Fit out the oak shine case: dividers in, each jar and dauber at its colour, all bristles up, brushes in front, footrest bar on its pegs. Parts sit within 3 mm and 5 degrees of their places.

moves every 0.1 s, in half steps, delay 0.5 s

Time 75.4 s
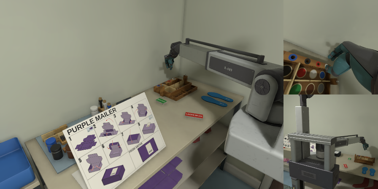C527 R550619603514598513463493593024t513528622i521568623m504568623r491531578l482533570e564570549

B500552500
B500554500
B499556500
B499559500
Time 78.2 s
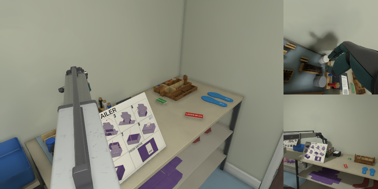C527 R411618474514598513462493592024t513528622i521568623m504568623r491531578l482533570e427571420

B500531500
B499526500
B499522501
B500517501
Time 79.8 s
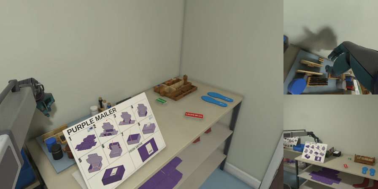C527 R373618447514598513462493592024t513528622i521568623m504568623r491531578l482533570e388571393

R502514505500496500500t502502500i503497500m502498500
R510526513499492497500t502501500i503498500m502499500
R517540522497486497500t502506498i501496499m501497498r500500498l501500500
R520554528497478497500t501501500i500498500m500498500r500500499
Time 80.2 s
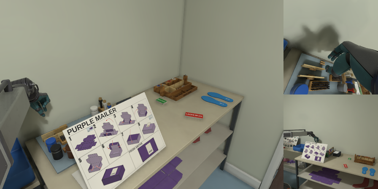C527 R370618447514598513462493592024t513528622i521568623m504568623r491531578l482533570e385571393

R524566530497472497500t500503500i500498500m500498500
R524568530496470494500t501508498i500495499m500496499r500499497l501499498
R518560523496472494500t500499500i501500500m500499500r499500500l500500501
R512546514497476497500t500497500i500501500r500500501
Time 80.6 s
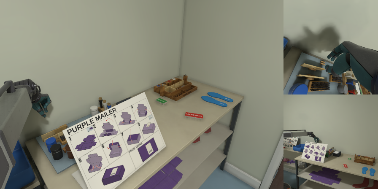C527 R371622449515598513458494590021t515530622i524565623m506567623r491531578l482533570e387575396

R508536508498486499500t499496502r500501501
R504528506
R501518503
hold
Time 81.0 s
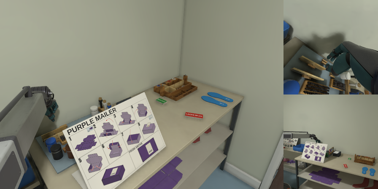C527 R375634455516598514442498581014t515534621i523562623m506564622r491531577l482532569e393584404

hold
hold
hold
hold
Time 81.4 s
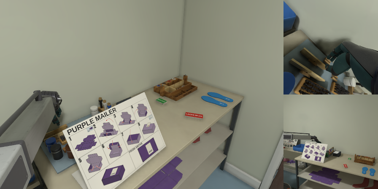C527 R377642457515598514433500574017t515532622i524563623m506563623r491532578l482532570e397590408

R498504499
R498506499
hold
R500502500
hold
R500504500
R500512500
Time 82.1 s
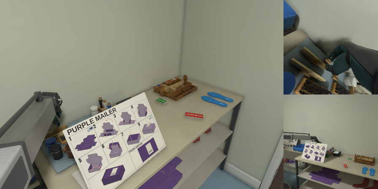C527 R377643457515598514433500574016t515532622i523563623m506564623r491532578l482532570e397591408

R501520498
R501532498500498500500
R501538498
R501534498
R500526500
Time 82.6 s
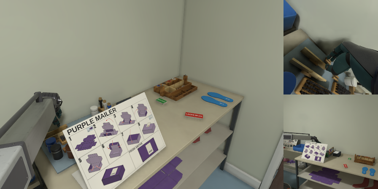C527 R377643457515598514433500574016t515532622i523563623m506564623r491532578l482532570e397591408

R500514500
hold
R500502500
hold
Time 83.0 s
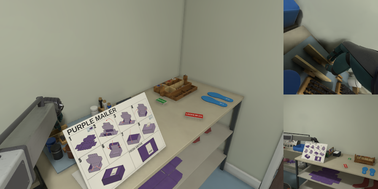C527 R378650456515598514432500574016t515532622i523563623m506564623r491532578l482532570e397597408

Rt501510499i498497499m498497500
Rt503518493i498492498m499493497
Rt503518493m499492497
Rt504517492i499492498m500493497
Rt503517491m499493497
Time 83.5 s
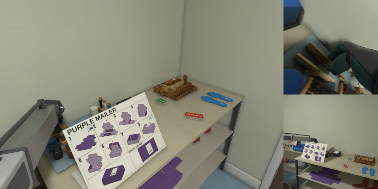C527 R378652456515598514432500574016t515532622i523563623m506564623r491532578l482532570e398599408

Rt503517490
hold
Ri500492498m501493497
hold
Rt503516491
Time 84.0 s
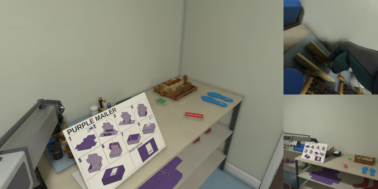C527 R378652456515598514432500574000t517543619i522558622m504559621r491532578l482532570e398599408

hold
hold
R497490501
R497476501
R500460500
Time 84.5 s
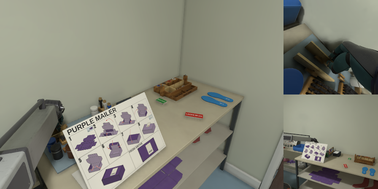C527 R378652456515598514432500574000t517543619i522558622m504559621r491532578l482532570e398599408

R501446498
R501430494
R501420487500502500500
R501424483500508500500
R500438480501516498500
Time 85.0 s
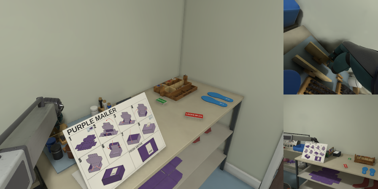C527 R378648457515598515432500574000t517544619i523559622m504559621r491532578l482532570e398597408

R500456485503524499500
R498472488503530499500
R498478488503534499500
R499480487503536499500
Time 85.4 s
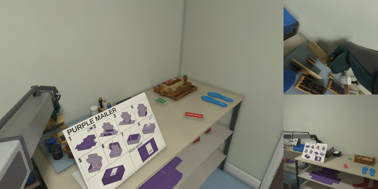C527 R378630454515598514434499575000t518544618i523559622m504558621r491532578l482532570e398580405

R500480485503536499500
R502480486503536499500
R501480483503534499500
R501480478503534499500
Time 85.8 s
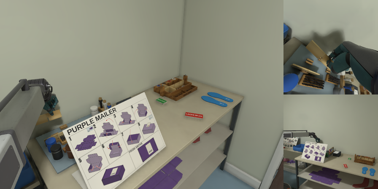C527 R378622451518598512449498586000t518544618i523559622m504558621r491532578l482532570e394574400

R501478477504536500500
R499478476504536500500
R499482478502534501500
R499486482502534501500
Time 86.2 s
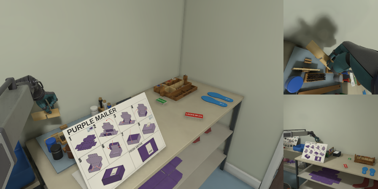C527 R379617447521597509475497597000t518544618i523559622m504558621r491532578l482532570e388570394

R500492485503534499500
R501496487501532498500
R499500491501528498500
R499504493501522498500
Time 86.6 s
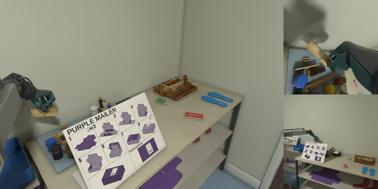C527 R379612442523597506502494600000t518544618i523559622m504558621r491532578l482532570e381566389

R501512494500512500500
R501518494500504500500
R500514496
hold
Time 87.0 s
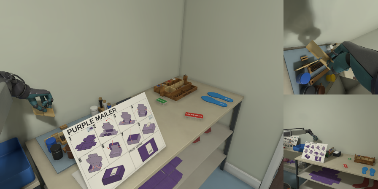C527 R379610438523597501526492596000t518544618i523559622m504558621r491532578l482532570e375564387

hold
B499499500
B495493498
B489483496
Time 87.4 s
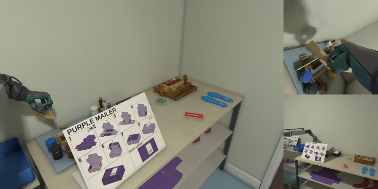C527 R379612437524597500534492594000t518544618i523559622m504558621r491532578l482532570e372566387

B485476494
B485476494
B490483496
B496493498
R492504499 B500496499
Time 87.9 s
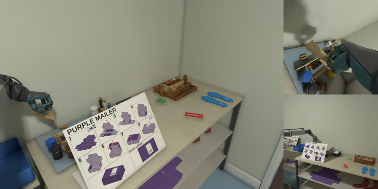C527 R380612437524597500534492594000t518544618i523559622m504558621r491532578l482532570e374566387

B501493500
B500488500
B500483500
B500478500
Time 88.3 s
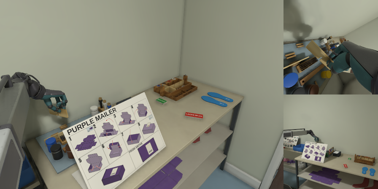C527 R396612440523597499536492593000t518544618i523559622m504558621r491532578l482532570e387566391

B500474500
B500470500
B500466500
B500461500
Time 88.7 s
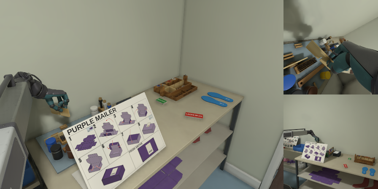C527 R398612442524597500536492593000t518544618i523559622m504558621r491532578l482532570e390566393

B500458500
B501454500
B501451500
B500447500
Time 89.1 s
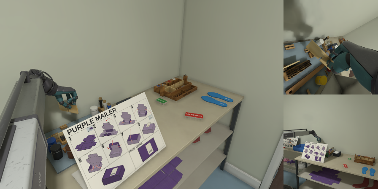C527 R406612450524597500536492593000t518544618i523559622m504558621r491532578l482532570e398566401

B500444500
B500441500
B501439500
B501437499
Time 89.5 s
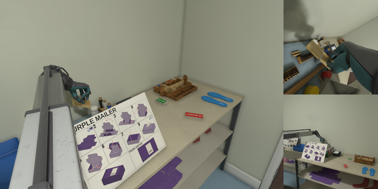C527 R420612462524597500536492593000t518544618i523559622m504558621r491532578l482532570e412566413

B500434499
B500432500
B501431500
B501430500
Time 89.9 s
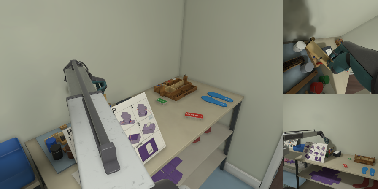C527 R438612479524597500536492593000t518544618i523559622m504558621r491532578l482532570e430566430

B500429500
B500428500
B501427500
B501427500
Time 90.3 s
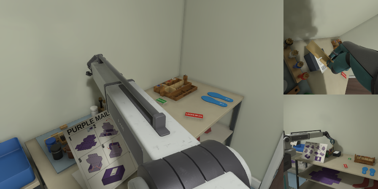C527 R460612499524597500536492593000t518544618i523559622m504558621r491532578l482532570e452566450

B500428500
B500428500
B500429499
B500430499
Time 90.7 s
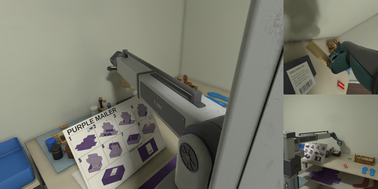C527 R485615524523597498536493593000t518544618i523559622m504558621r491532578l482532570e475566471

B501431500
B500433500
B501435500
B501437500
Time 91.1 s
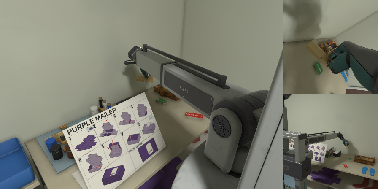C527 R508612543524597500536492593000t518544618i523559622m504558621r491532578l482532570e498564490

B501439500
B500442500
B500445500
B500448500
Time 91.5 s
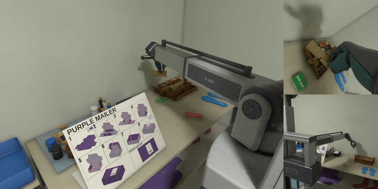C527 R532611562523597500536492593000t518544618i523559622m504558621r491532578l482532570e520566512

B501452500
B500455500
B500458500
B500463499
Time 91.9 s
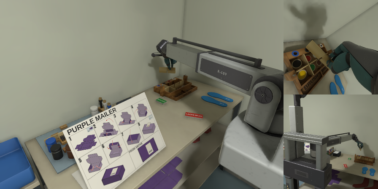C527 R553612584523597499536492593000t518544618i523559622m504558621r491532578l482532570e544566536

B500467499
B501470501
B501472503
B500477501
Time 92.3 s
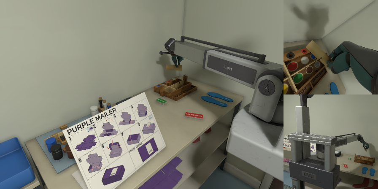C527 R567612597524597499536492593000t518544618i523559622m504558621r491532578l482532570e558566547

B499484499
B500490499
B500495499
hold
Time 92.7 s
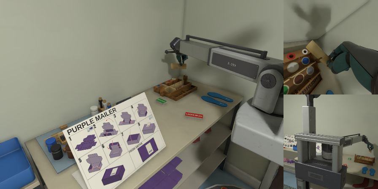C527 R576614609524597499536492593000t518544618i523559622m504558621r491532578l482532570e570565556

hold
hold
hold
hold
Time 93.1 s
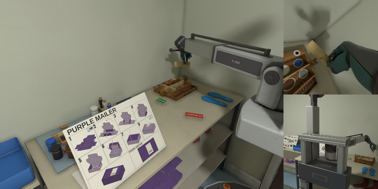C527 R584612612523597499536492593000t518544618i523559622m504558621r491532578l482532570e578564560

R500510494499504502500
R496522488499506504500
R493536484497510507500
R493546480494516510500
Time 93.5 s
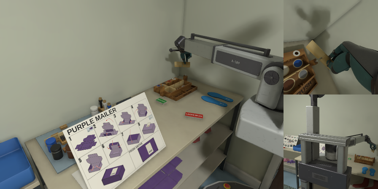C527 R584612612524597499536492593000t518544618i523559622m504558621r491532578l482532570e578564560

R491556475493522512500
R490562472492526514500
R492560477491526516500
R494554483491526516500
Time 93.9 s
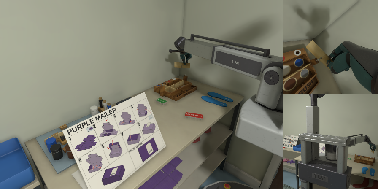C527 R584615611522597498539493592000t518544618i523559622m504558621r491532578l482532570e578566560

R497542486492522514500
R499532491494518510500
R500528494495510507500
R500524496
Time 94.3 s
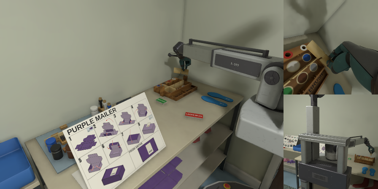C527 R581627606512599491553502585000t518544618i523559622m504558621r491532578l482532570e576574560

R501514498
R501504498
hold
hold
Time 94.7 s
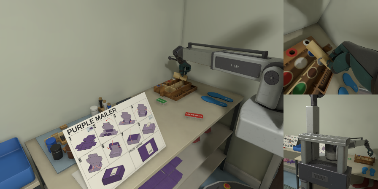C527 R579638603499599483567513574000t518544618i523559622m504558621r491532578l482532570e576581563

hold
hold
R503498499
hold
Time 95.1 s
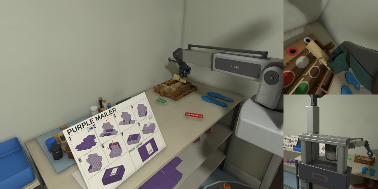C527 R579640602498598483567514573000t518544618i523559622m504558621r491532578l482532570e576582563

hold
R503500499
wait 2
R500508496503498499500
R500516494
R500518494
R501520498
R503518499
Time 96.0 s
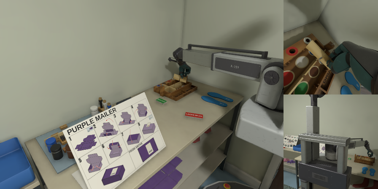C527 R579640602498598483567514573000t518544618i523559622m504558621r491532578l482532570e577582563

R503512499
R503506499
R504504501
R505504504
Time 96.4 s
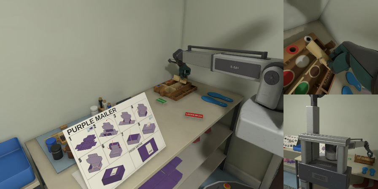C527 R579642601499599484566513574000t518544618i523559622m504558621r491532578l482532570e576585562

R505504504501500498500
R501504498509500488500
R495506491519500480500
R490510487522500477500
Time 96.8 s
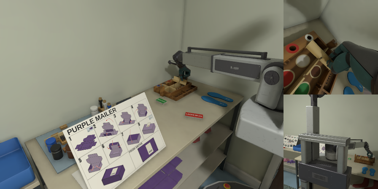C527 R579645602499599484566513574000t518544618i523559622m504558621r491532578l482532570e576587562

R490512487520500478500i499493498
R491514490514500486500
R496516494507500494500
R499520497503500497500
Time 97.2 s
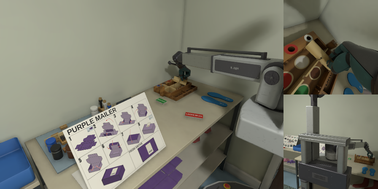C527 R580646602503599486566508574000t518544618i523559622m504558621r491532578l482532570e575588561

R500522500
R501520498
R501516498
R501512498
